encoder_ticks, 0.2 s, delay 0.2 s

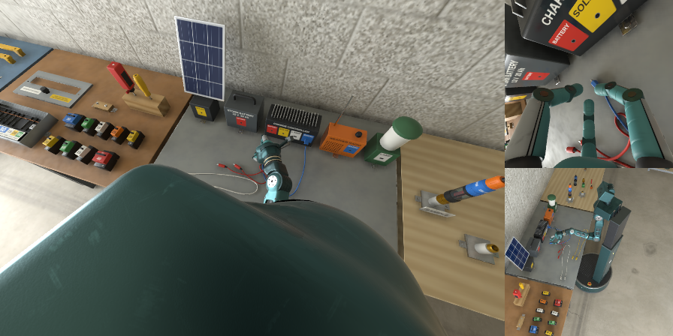R joints -29 -10 114 48 -31 134, 420 282 48, 42 54 -73, -46 -57 -68, 22, tips 0 -20 152, 17 10 151, -16 9 151. Torso joints 646. Base. Head 41 64. Camera 77 41 720, 33 29 -90, 66 -75 0
1715,1940,3342,2589,1701,3574,22,0,-20,152,17,10,151,-16,9,151,646,0,0,2048,2519,2778

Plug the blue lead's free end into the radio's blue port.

1720,1954,3261,2690,1739,3459,26,0,-21,152,19,10,152,-18,11,152,646,0,0,2048,2519,2778
